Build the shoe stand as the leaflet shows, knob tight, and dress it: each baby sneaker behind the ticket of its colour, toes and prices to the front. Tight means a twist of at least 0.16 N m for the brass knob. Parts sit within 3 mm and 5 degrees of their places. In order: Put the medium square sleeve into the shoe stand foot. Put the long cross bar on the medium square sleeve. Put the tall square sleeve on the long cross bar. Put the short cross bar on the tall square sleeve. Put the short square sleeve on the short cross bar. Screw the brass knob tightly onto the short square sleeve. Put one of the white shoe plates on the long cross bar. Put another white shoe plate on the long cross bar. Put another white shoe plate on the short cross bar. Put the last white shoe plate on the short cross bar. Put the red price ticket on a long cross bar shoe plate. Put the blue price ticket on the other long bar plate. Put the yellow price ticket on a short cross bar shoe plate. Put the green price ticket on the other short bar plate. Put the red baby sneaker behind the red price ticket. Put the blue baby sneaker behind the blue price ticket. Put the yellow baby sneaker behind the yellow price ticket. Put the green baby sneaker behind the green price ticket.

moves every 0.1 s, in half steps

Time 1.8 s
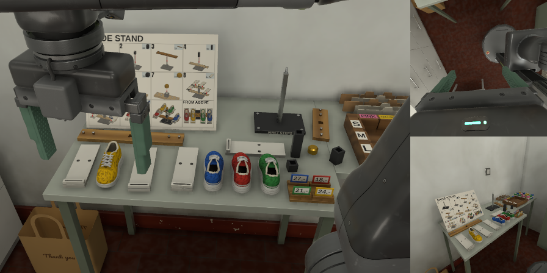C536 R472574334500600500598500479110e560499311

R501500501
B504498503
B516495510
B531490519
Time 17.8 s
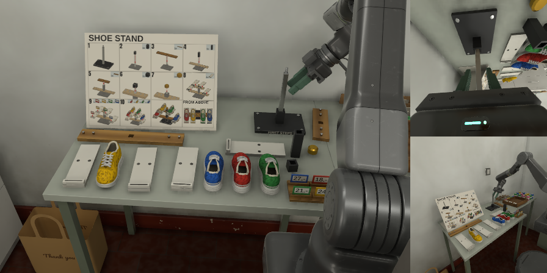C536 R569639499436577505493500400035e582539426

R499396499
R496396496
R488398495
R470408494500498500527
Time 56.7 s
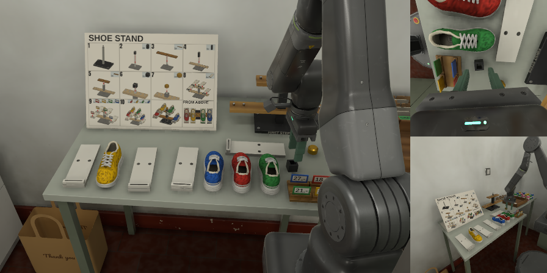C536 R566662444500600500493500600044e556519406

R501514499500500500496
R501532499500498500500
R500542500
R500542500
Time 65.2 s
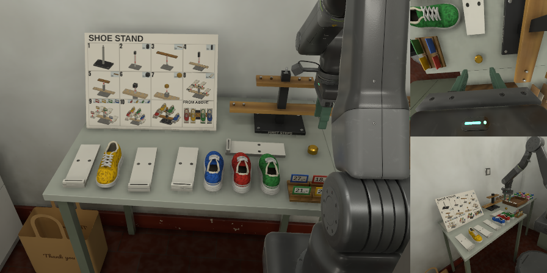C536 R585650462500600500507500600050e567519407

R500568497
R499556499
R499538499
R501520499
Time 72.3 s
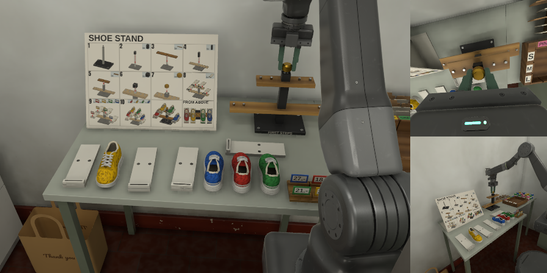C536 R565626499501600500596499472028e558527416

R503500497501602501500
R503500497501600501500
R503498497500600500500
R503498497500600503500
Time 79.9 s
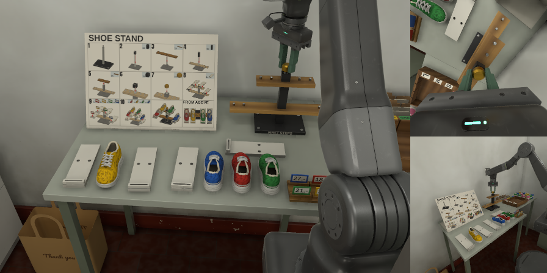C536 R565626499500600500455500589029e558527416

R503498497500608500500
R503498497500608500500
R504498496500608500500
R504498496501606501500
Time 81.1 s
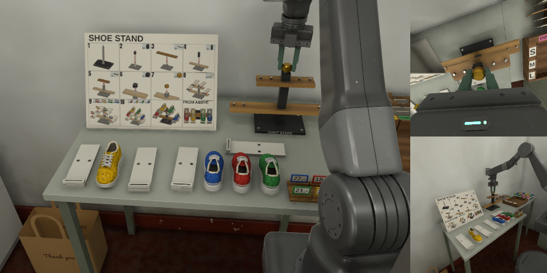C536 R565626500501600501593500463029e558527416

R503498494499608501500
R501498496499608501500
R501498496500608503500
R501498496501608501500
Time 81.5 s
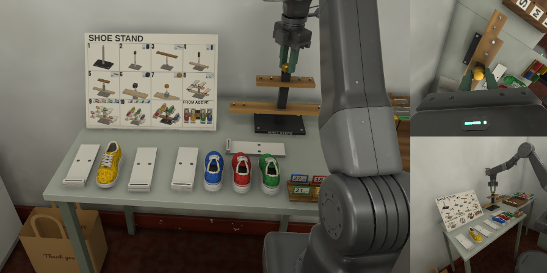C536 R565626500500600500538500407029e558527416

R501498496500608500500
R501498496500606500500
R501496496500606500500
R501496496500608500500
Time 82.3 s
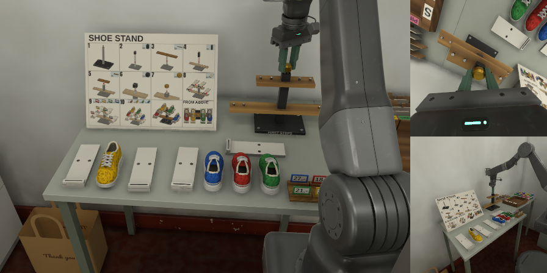C536 R565626499500600500410500456029e558527416

hold
hold
R503496497500502500510
R503496497500502500508
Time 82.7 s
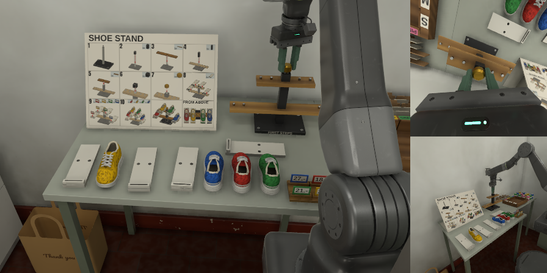C536 R565626499500600500407500464029e558527416

hold
hold
R500498497500498500500
R499500499500476500500
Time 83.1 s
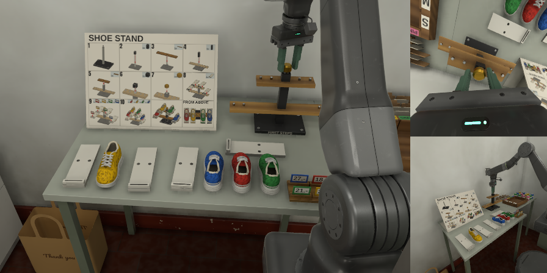C536 R566626499500600500407500464037e558527416

R499500499500448500500
R501498499500422500500
R501498499500404500500
R500498497500396500500
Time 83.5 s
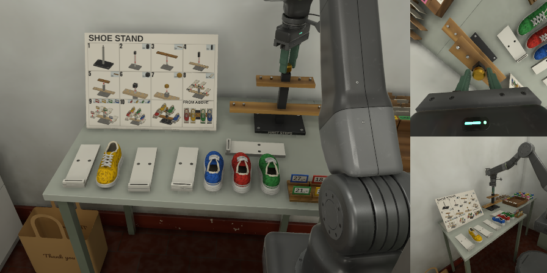C536 R566626499500600500432500427037e558527416

R500498497500394500500
R500498497500394500500
R501498499501396499500
R501498499501394499500
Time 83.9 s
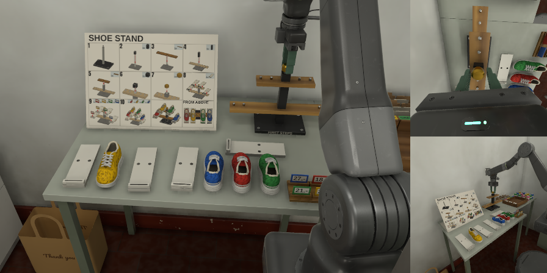C536 R566626499500600500515500401037e558527416

R500498497500394500500
R500500497500394500500
R501500499500394500500
R500498500500396500500
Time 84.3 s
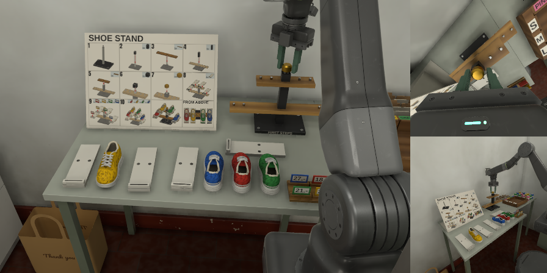C536 R566626499500600500576500435037e558526416

R500498500500396500500
R500498497500394500500
R500498497501394499500
R500498497501394499500
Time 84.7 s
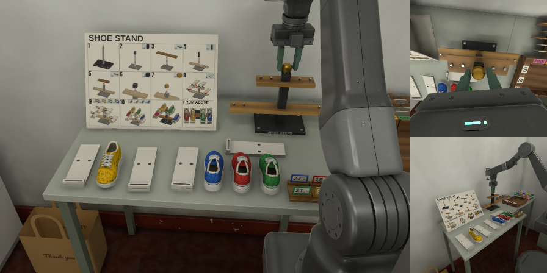C536 R565626499500600500598500519037e558527416

R500498497500394500500
R501498499500394500500
R501498499501394499500
R500498497501394499500
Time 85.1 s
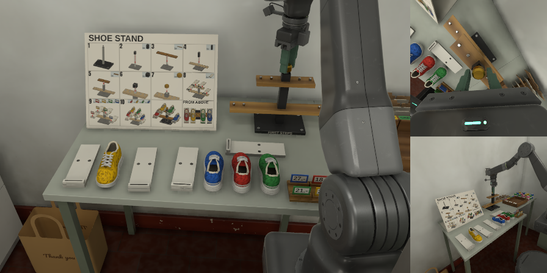C536 R566626499500600500554500584037e558527416

R500498497500394500500
R501500499500396500500
R501500499500396500500
R500498497501394499500
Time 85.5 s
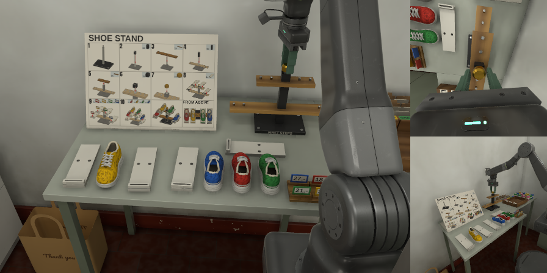C536 R565626499500600500477500597037e558527416

R500498497501394499500
R500498497500394500500
R501498499500396500500
R501498499500408500500
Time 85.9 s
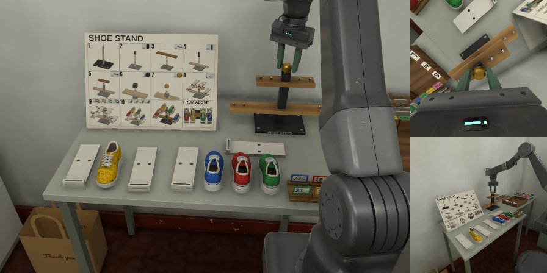C536 R565626499500600500414500551037e558527416

R501498499500424500500
R500498497500452500500
hold
hold
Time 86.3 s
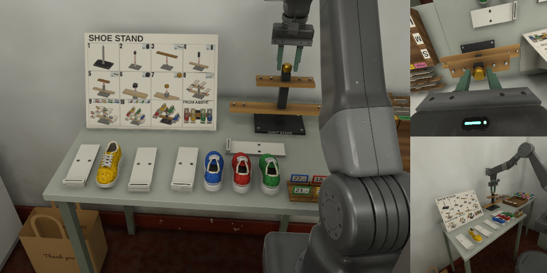C536 R565626499500600499401500515037e558527416

R501500499500500500482
hold
hold
hold
hold
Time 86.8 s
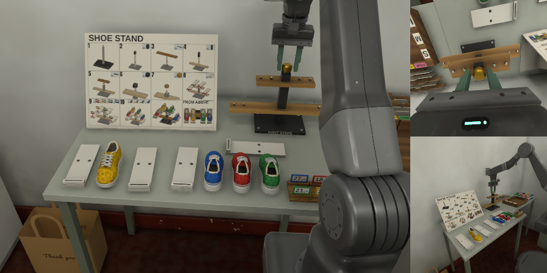C536 R566626499500600499401500515037e558527416

hold
R503498497501500499500
hold
R501498499500502500500
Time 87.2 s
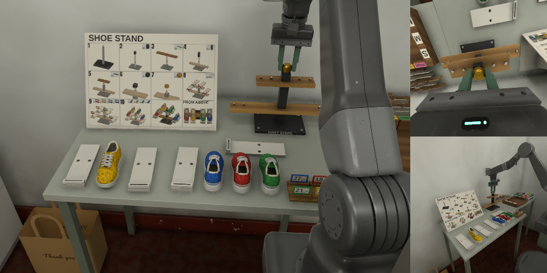C536 R565626499500600500401500515029e558527416

R501498499500524500500
R501498499500552500500
R503498497500578500500
R503498497500596500500
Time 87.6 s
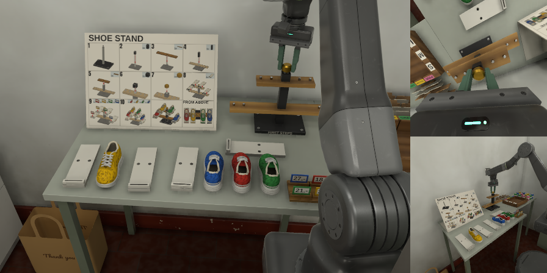C536 R565626499500600500413500549029e558527416

R503498497500604500500
R503498497500606500500
R503498497500606500500
R503498497500608500500
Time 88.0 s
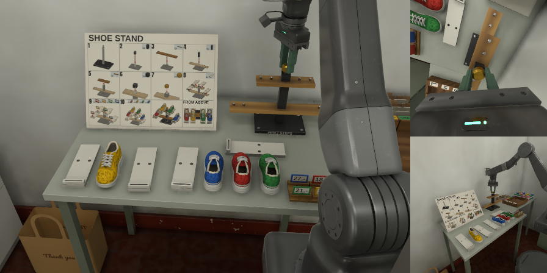C536 R565626499500600500474500596029e558527416

R504498496500608500500
R504496496500606500500
R504496496500606500500
R504496496500606500500
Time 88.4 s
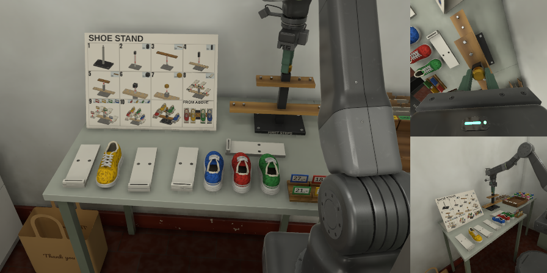C536 R565626500500600500552500586029e558527416

R504496496500606500500
R503496494500608500500
R503496494500608500500
R503496494500606500500
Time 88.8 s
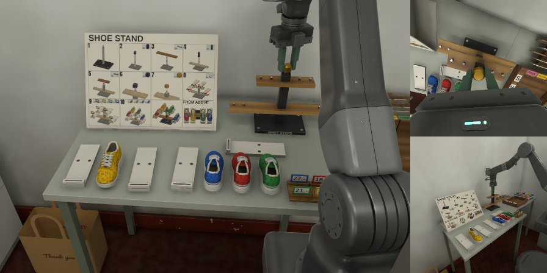C536 R565626500500600500595500532029e558527416

R503496494500606500500
R503496494501606501500
R503496494501606501500
R501496493499606501500
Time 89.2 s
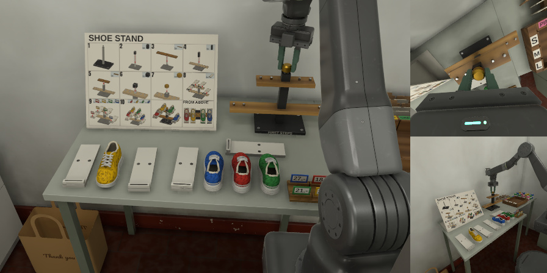C536 R565626500501600501584500445029e558527416

R501496493499608501500
R500496494499608501500
R500496494500606503500
R500496494501606501500
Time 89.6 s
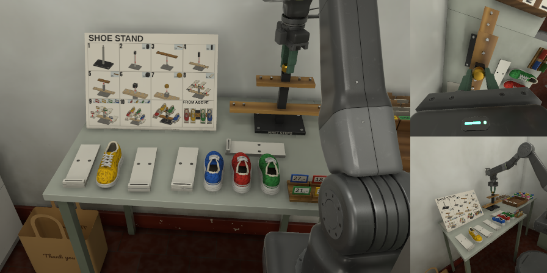C536 R566626500500600500518500402029e558527416

R501496496500606500500
R501496496500606500500
R501496496500606500500
R500496497500606500500
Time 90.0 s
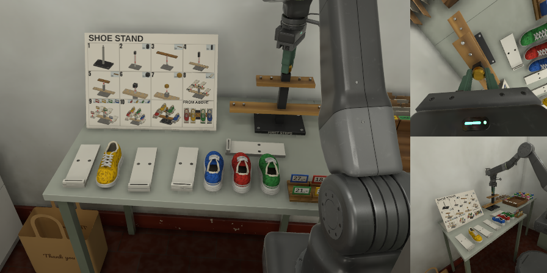C536 R566626499501600500450500413029e558527416

R500496497500594500500
R500496497500576500500
R500496497500548500500
hold
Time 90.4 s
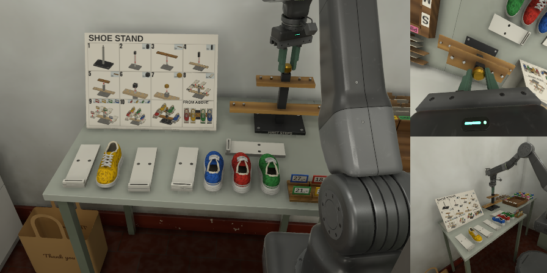C536 R565626499501600500407500463029e558527416

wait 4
R503494497
hold
hold
R501494499500500500510
R501494499500500500508
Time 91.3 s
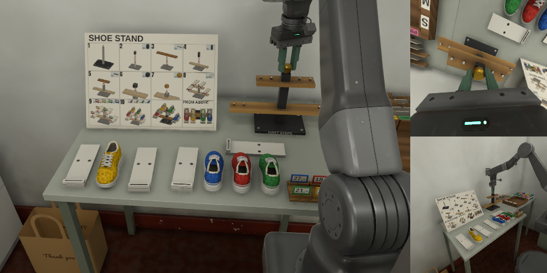C536 R565626499501600500407500464031e558527416

hold
hold
R500500497500490500500
R500500497500462500500
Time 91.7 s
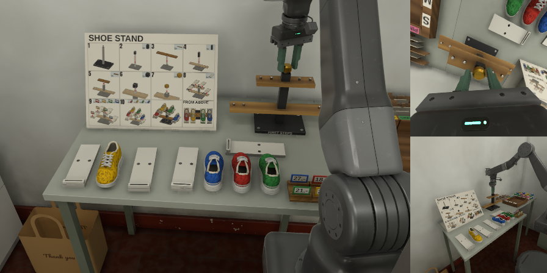C536 R566625499501600500410500457037e558527416

R500498497500434500500
R500498497500412500500
R500498497500400500500
R501500499500396500500
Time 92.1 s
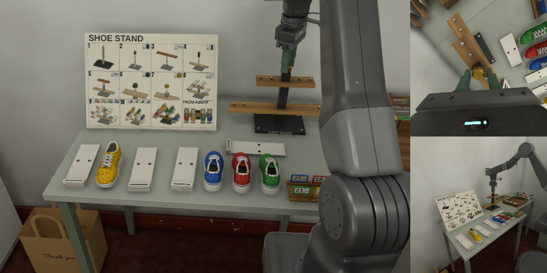C536 R565625499501600500448500415037e558527416

R501500499500394500500
R501498499500394500500
R500498497500394500500
R500498497500394500500
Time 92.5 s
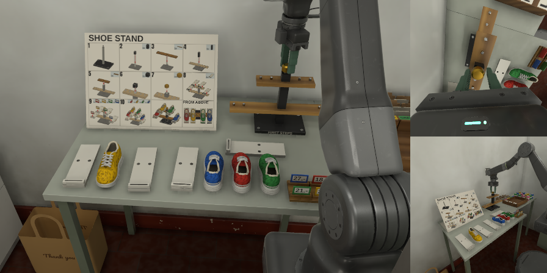C536 R566626499501600500535500406037e558527416

R500498497500394500500
R501498499500396500500
R501498499500396500500
R500498497500394500500
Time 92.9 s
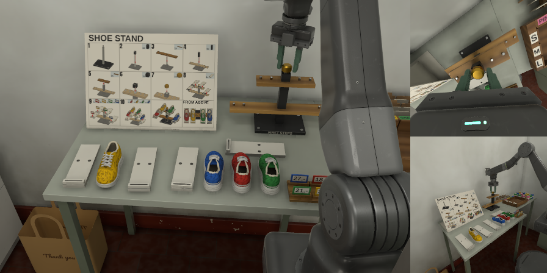C536 R566625499500600500592500460037e558526416

R500498497500394500500
R499498499500394500500
R500500500500394500500
R501500499501394499500
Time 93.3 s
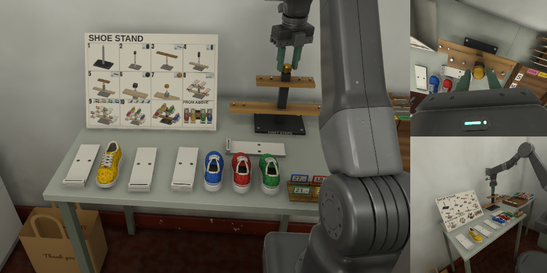C536 R565626499500600500592500539037e558527416

R501498499501394499500
R500496497500394500500
R500498497500396500500
R500500497500396500500
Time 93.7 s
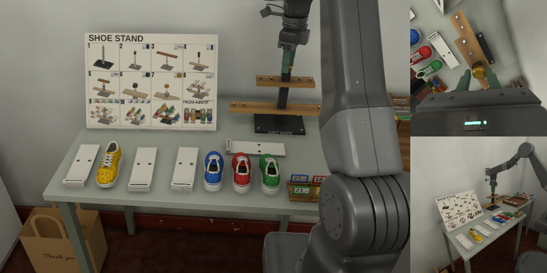C536 R565626499500600500536500593037e558527416

R500498497500394500500
R501498499501394499500
R501498499501394499500
R500498497500394500500
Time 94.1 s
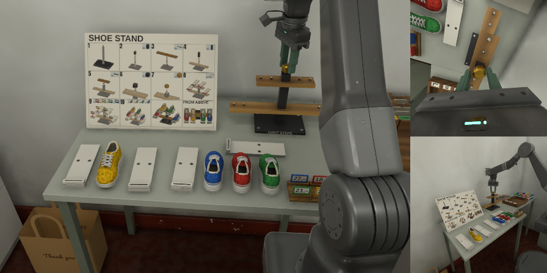C536 R565625499500600500457500590037e558527416

R500498497500394500500
R501498499500394500500
R501498499500400500500
R501500499500416500500
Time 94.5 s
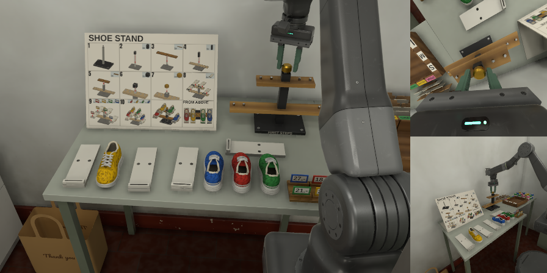C536 R566625499500600499407500536037e558527416

R500500497500438500500
R500498497500468500500
hold
hold
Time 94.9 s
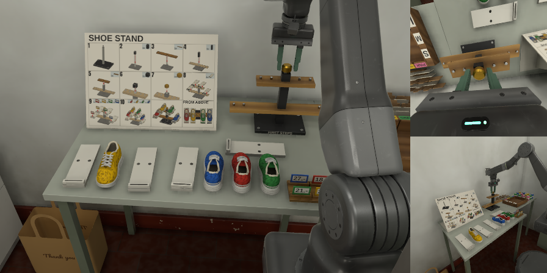C536 R566625499500600499401500515037e558527416

R501498499501500501482
hold
hold
hold
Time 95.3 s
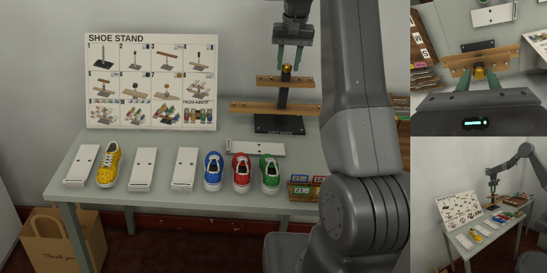C536 R565625499500600500401500515030e558527416

hold
hold
R503498497500512497500
R503498497499538499500
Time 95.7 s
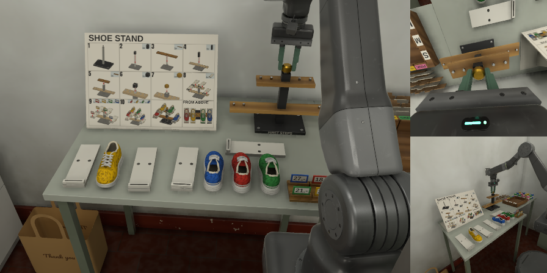C536 R565625499500600500403500522028e558527416

R503498497500566500500
R503498497500588500500
R503498497500602500500
R503498497500606500500
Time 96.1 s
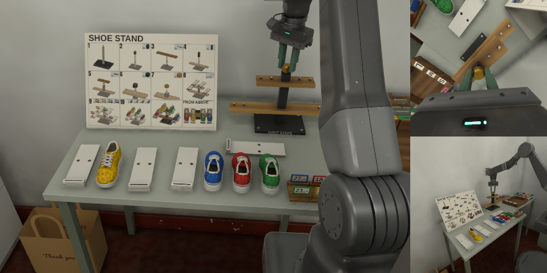C536 R565625499500600500438500579028e558527416

R503498497500606500500
R504498496500608500500
R504498496500608500500
R504498496500606500500
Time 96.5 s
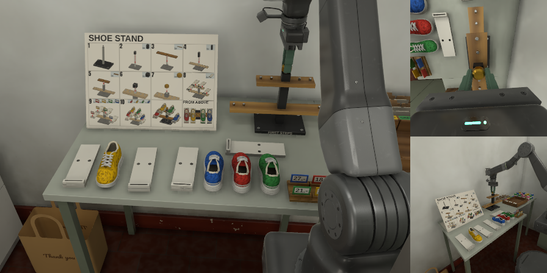C536 R565626500500600500514500599028e558526416

R504498496500606500500
R504498496500608500500
R505498494500608500500
R505498494500606500500
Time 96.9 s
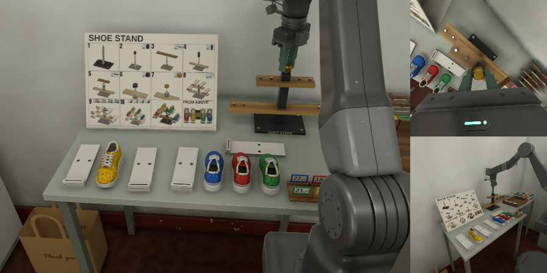C536 R565626500500600501581500559028e558526416

R504498493499606501500
R504498493499608501500
R504498493499608501500
R504498493499608501500
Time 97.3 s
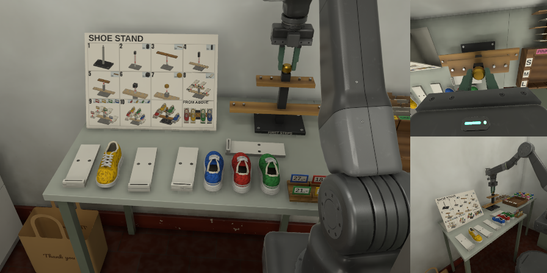C536 R565626500500600501598500482028e558526416

R501498493499606501500
R501498493499606501500
R501498493499608501500
R501498493499608501500
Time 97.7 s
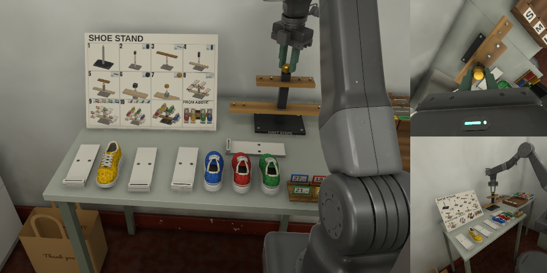C536 R566626500501600500555500417028e558527416

R501498493500606503500
R500498494500606503500
R500498494500608500500
R500496494500608500500
